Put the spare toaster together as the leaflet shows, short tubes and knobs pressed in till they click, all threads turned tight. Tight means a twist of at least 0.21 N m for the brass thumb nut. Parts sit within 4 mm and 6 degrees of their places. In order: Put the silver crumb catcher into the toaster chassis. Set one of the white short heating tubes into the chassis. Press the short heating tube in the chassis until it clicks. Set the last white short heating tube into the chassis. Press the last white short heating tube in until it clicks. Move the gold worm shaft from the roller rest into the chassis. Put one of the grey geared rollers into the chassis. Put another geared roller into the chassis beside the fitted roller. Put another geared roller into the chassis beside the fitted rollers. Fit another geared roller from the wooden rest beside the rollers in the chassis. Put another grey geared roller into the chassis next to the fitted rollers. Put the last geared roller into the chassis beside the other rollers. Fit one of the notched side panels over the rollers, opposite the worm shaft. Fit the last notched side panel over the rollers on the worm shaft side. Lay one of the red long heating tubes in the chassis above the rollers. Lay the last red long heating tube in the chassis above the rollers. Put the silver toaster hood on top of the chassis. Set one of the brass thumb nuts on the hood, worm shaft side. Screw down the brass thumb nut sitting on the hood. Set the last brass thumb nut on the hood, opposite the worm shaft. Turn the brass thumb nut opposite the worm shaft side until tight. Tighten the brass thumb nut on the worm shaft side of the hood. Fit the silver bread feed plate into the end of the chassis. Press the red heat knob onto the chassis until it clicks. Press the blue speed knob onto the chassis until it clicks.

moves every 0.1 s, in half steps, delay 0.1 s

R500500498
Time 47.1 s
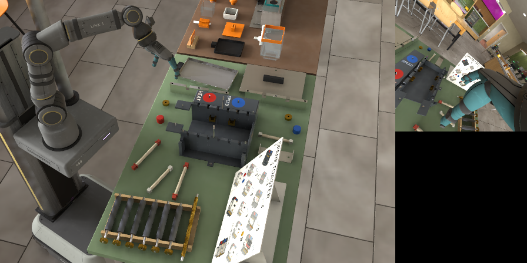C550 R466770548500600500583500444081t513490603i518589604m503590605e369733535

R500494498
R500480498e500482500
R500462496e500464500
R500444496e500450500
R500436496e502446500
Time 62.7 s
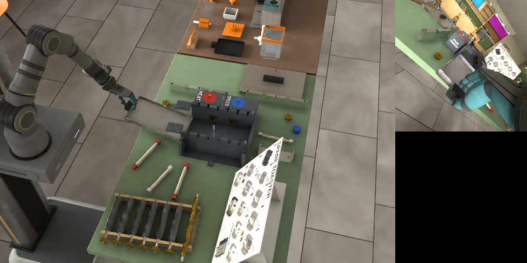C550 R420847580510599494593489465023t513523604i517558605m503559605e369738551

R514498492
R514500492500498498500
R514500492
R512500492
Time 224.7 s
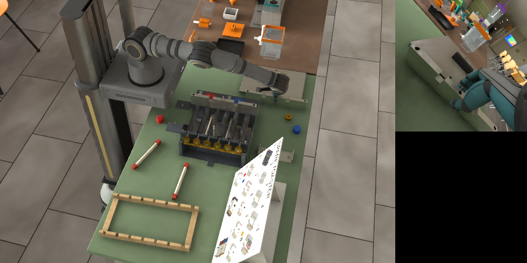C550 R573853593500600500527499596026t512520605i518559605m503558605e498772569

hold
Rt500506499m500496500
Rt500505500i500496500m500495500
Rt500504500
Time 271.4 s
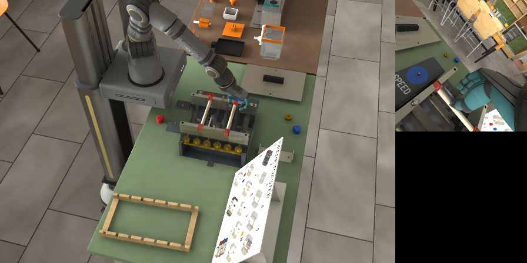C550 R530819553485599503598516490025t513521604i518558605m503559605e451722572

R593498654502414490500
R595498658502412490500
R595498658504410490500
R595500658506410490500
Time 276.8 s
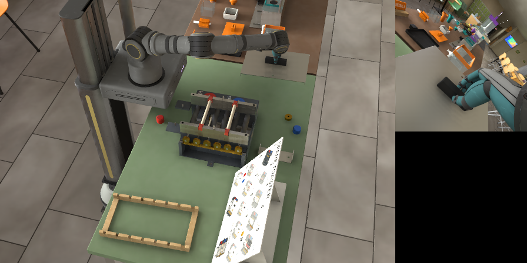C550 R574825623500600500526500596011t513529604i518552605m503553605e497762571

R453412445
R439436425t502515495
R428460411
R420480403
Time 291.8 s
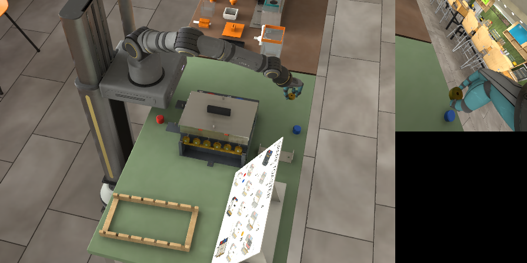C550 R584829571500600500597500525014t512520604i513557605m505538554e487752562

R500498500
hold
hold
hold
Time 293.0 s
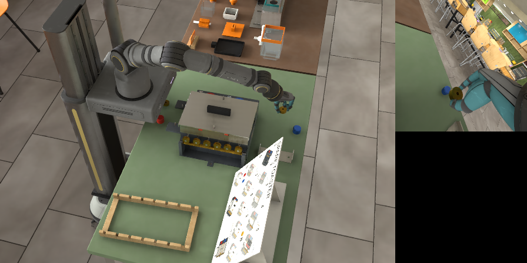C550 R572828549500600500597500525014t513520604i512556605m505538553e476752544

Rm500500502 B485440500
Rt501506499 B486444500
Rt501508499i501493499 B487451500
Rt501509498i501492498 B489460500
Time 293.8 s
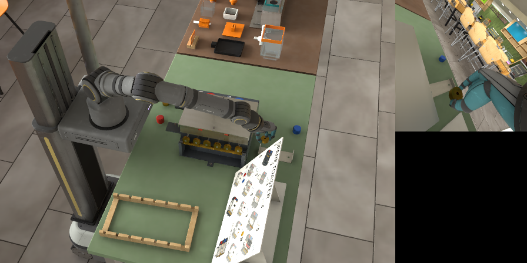C550 R553828516500600500597500525014t513520604i512557606m505538554e456752508

Rt500508499i501492498
Rt500505499i500495499
Rt501505499m500500501
Rm500500502
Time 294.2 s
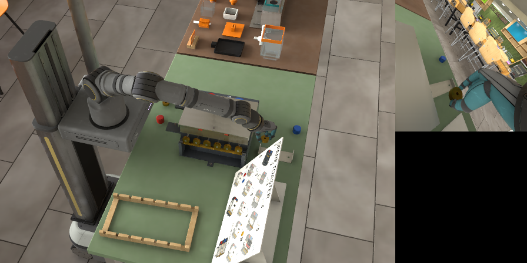C550 R553828517500600500597500525015t512520605i512557606m505538553e456752508

hold
hold
R500478500
R498456500500504500500
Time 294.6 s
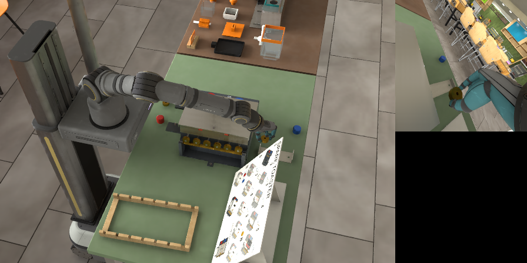C550 R553828517500600500597500525015t513520605i512557606m505537555e456752508

R494434502500516500500
R486430508500532500500
R476444516500552500500
R460464521500568500500t500506499m500500501
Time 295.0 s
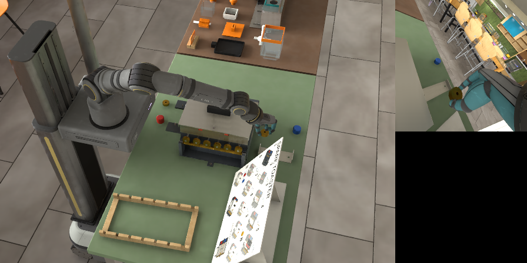C550 R551818518500600500599500511015t513520605i512557606m505537555e453742515

R428482527500580500500t500508498i501493498
R393490530500586500500t500509498i501492498m500500499
R363490532500586498500t500510498i501490498
R347490531500580498500i502489497m500500498
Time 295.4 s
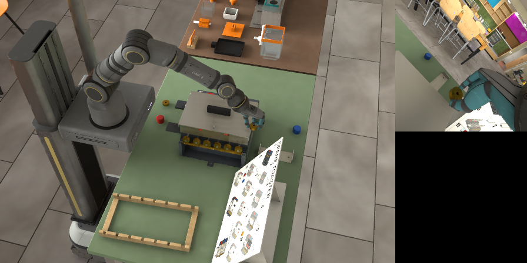C550 R540817523499600499596501472014t513520604i512557605m505537555e449731531

R349492529502570498500t501511498i502488497
R361496527500560500500
R390500522500546500500t501512497i502489497
R420500515498532502500
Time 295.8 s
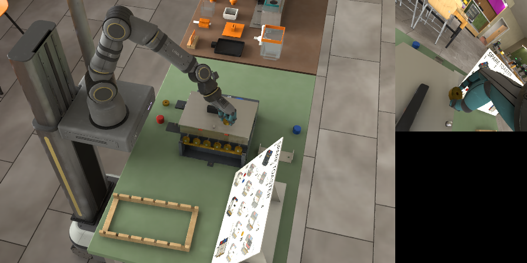C550 R516815528500600501578500438014t512520605i513556605m505537553e434721548

R452502507498518502500
Rt501509498i501491498
Rt501508498i501492498m500501499
Rt500505499i500495499m500501500
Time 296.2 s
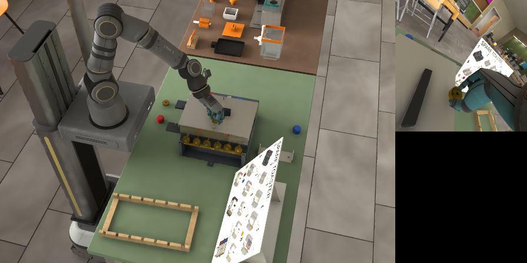C550 R508815530500600500571500430014t512520604i513556606m505538553e427718548

Rm500500501
Rt501505499m500499502
Rm500499502
R500498498
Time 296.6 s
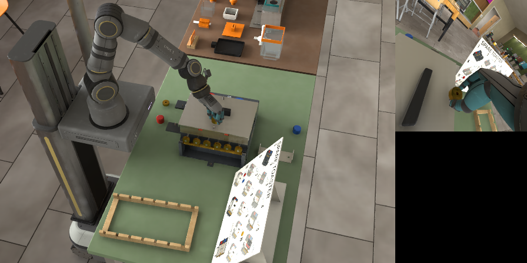C550 R508815530500600500571500430015t513520604i513557606m505537554e427718548

R498498494502500498500
R494498490
R492500488502502496500
R490500488
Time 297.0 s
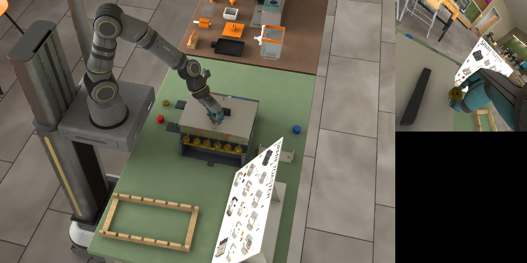C550 R507815529501600500571500430015t513520604i513557606m505537555e426718548

R494504490502502498500
R496508494
R498512496
R500514498
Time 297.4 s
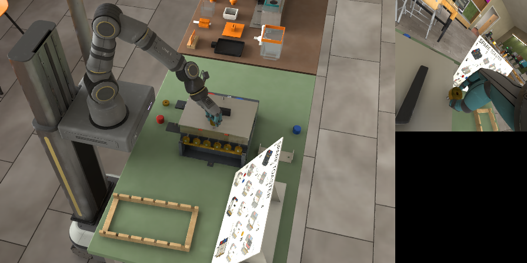C550 R506816528502600501570499429015t513520604i513557606m505537555e426718547

R500514500
R500512500
R500512498
R500512498
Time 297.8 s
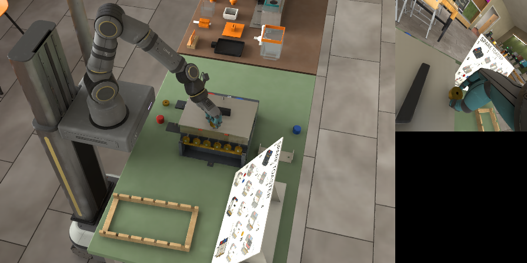C550 R506818528502600501570499429014t513520604i512557606m505537555e427719548

R500512498t500505499m500500501
R500510500
R500508500
hold
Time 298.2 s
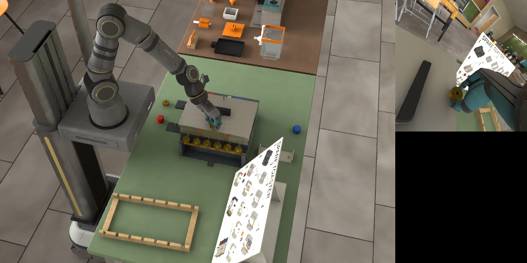C550 R506820528502600501570500429014t512520604i512557606m505537556e429719549

hold
Rt501506499i501492498
Rt501507499i501491498
Ri502490498m500500499
Rt501504499i501495499
Rt500500499i500499500m500500501
Rt500499500i500501500m500500501
Rt500498500i500502500
Rt500498501i500502500
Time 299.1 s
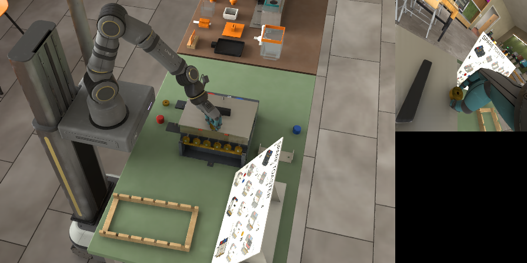C550 R506821528502600501570499429016t512519604i512559606m505537556e429719549

Rt500497500i500502500
Rt500492500i500508499m500500502
Rt501494500m500500504
Ri501505500m500500505
hold
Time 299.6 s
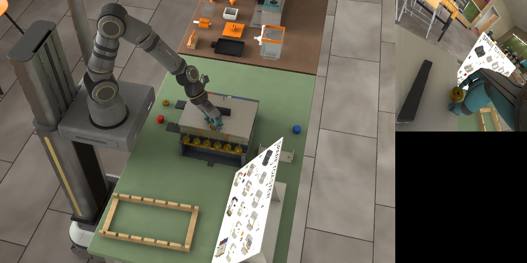C550 R506821528502600501570500429026t512513604i512567605m505537559e429719549

R498500502m500500503
R494498508498500502500i500499500
R482498510498500504500
R468498503
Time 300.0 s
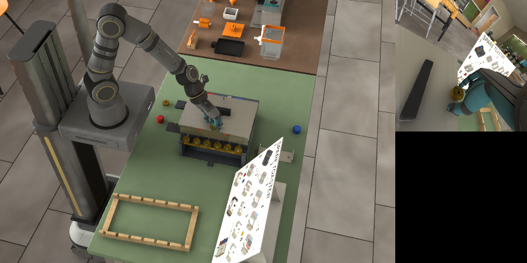C550 R506821529501600501570499429027t513512604i513567606m505537562e429719549

R456498503
R452500513
R459500531i500496500
R479500548i500494500
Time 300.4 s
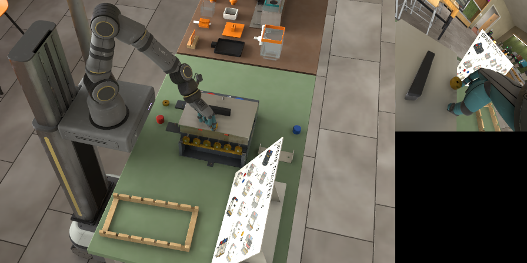C550 R499821530500600500570500429030t513512604i512571605m505537562e424718547

R505500550i501493500
R533500543i502494500
R550500521i502497500
R554502495
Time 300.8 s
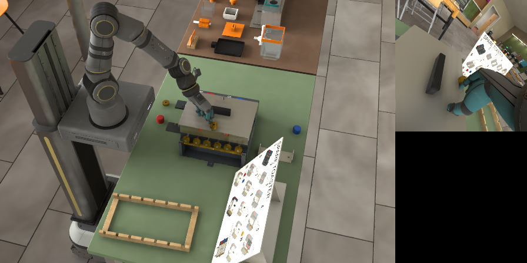C550 R500820537500600500570500429025t513512604i512562605m505537562e424718548

R541502469i500502500
R519500452i500505500
R495500446i499508500
R469500453i498508500
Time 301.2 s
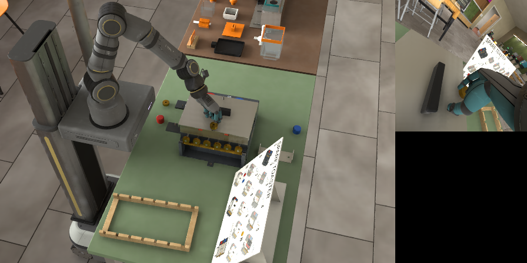C550 R506821534500600500571500429025t513512604i515562605m505537562e429719550

R451500471i498505500
R446500501i498499500
R457500529i499496500
R481500546i499495500
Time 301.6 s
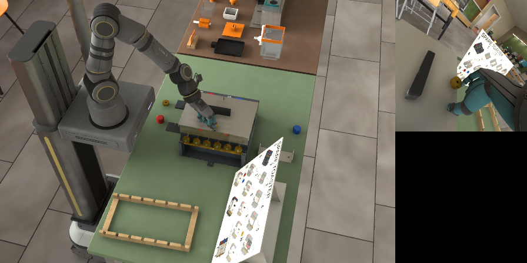C550 R498821531500600500570500429030t513512604i511572605m505537562e423717547

R505500550i501494500
R531500541i501494500
R550500523500498500500i502497500
R554502495
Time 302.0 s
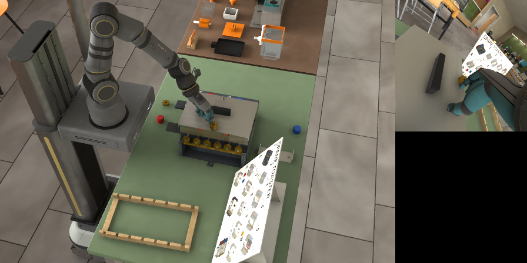C550 R499820537500600500570500429026t513512604i512563605m506537562e424718548

R543502469i501503501
R523502450i501505501
R495502446i500507501
R469502451i499508501
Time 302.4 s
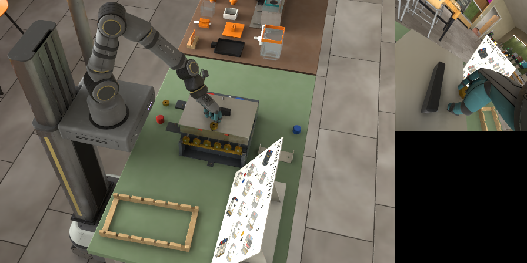C550 R506821534501600500571500430024t513512604i515561605m506537562e429719550

R451502469i497506500
R446500501
R457500527i498496500
R481500546i499495500
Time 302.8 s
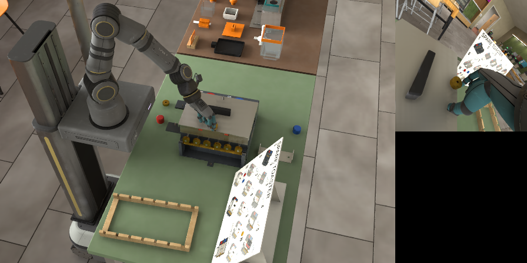C550 R499821530500600500570500429030t513512604i512573605m505537562e425718547

R507500548i500492500
R533500543i502492500
R552500525i502495500
R554502495i502500500
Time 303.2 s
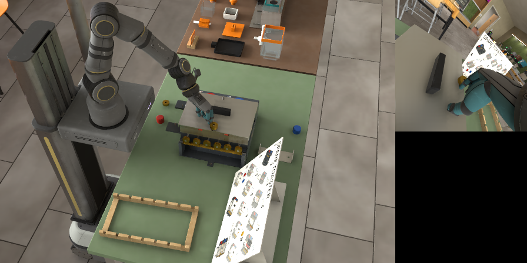C550 R499821537500600500570499429025t513512604i512563605m506537562e424718548

R543502469
R519500450i500503500
R493500446i499506500
R469500453i498507500
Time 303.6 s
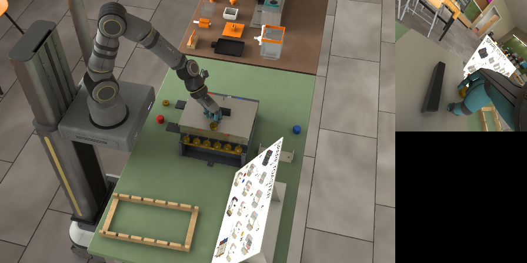C550 R506821534500600500571500430024t513512604i515561605m506537562e429719550

R449500469i498506500
R446500501i498499500
R457500527i498496500
R479500546i499494500
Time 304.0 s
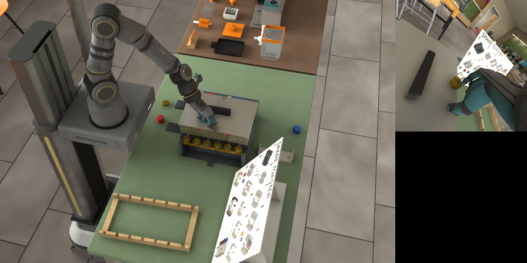C550 R499821530500600500570500429030t513512604i512572605m506537562e425718547

R505500550i500493500
R531500543i502493500
R550500525i502496500
R554502493
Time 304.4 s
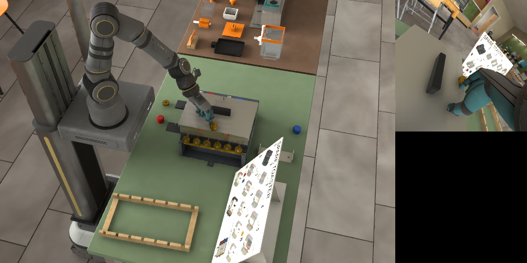C550 R499821537500600500570499429026t513512604i512563605m506537562e424718548

R543502469i501502501
R521500450i500503501
R505500446i499507501
R501502452i498508500
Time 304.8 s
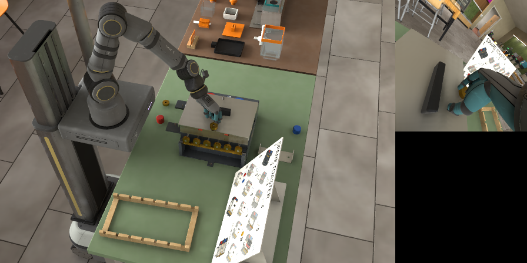C550 R506821534500600500571500430024t513512604i515561605m506537562e429719550

R501504462i498506500
hold
Ri500499500
hold
